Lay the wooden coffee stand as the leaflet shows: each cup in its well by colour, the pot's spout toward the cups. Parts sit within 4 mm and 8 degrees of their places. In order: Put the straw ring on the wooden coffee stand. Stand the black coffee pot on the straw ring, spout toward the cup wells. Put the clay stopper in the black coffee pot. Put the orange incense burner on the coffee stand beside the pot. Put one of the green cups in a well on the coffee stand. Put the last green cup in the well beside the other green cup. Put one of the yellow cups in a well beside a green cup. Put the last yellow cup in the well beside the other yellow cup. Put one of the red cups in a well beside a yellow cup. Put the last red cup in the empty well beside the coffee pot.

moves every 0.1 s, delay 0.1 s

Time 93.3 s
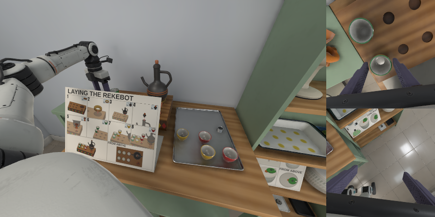C536 R604548236521597515557500418128e604514159 L411594399500600500586500449069e397534326 E540537

L510480498
L522480496
L535482493
L544484490500501500500
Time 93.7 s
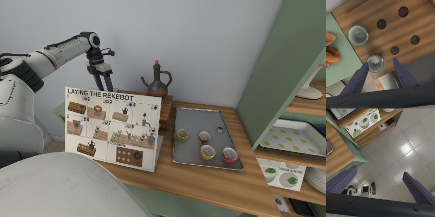C536 R604548236521597515557500418128e604514159 L418585398500600500586500449069e398531326 E540537

L548486488
L549488486499501499500
L549489485499502499503e512487505
L549491483e513488506
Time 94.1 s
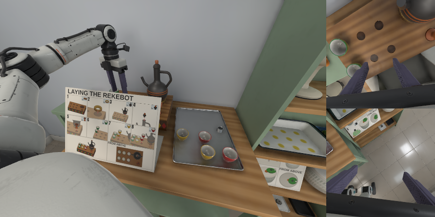C536 R604548236521597515557500418128e604514159 L439579392500600500585500447069e402529329 E540537

L548493480500501500500e513491506
L547497478499502499500
L546499476499502499503
L546500474
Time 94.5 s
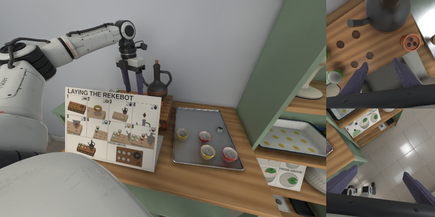C536 R604548236521597515557500418128e604513159 L461576383500600500584500445073e408524331 E540537

L546500474500502499500
L546502474e519490506
L545504474e522489506
L545507474499502499500e524492507
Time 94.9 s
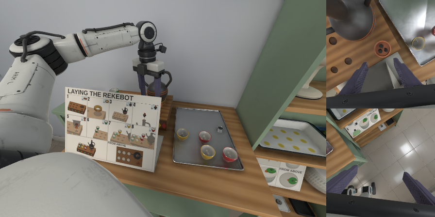C536 R604548236521597515557500418128e604513159 L481577372500600501583501444073e416520334 E540537

L544512474e527494507
L543517477500501499500
L541522478500501500500
L538528481500502499500
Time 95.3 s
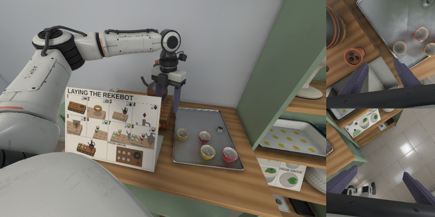C536 R604548236521597515557500418128e604513159 L501583361500600500581500442073e428517338 E540537

L535534483
L528538487e525509505
L521539491e521510504
L512533495
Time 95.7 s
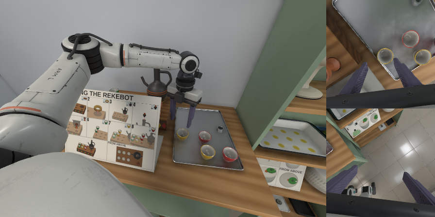C536 R604548236521597515557500418128e604513159 L515599354500600500580500441073e441520340 E540537

L505524498
L501513500
L500504500
L500500500500500500500
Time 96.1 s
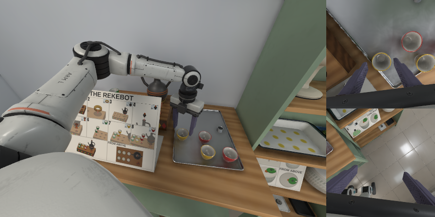C536 R604548236521597515557500418128e604514159 L517608353500600500580500441073e445524341 E540537

L500499500
L500501500
L501508500
L502515499
L501518499
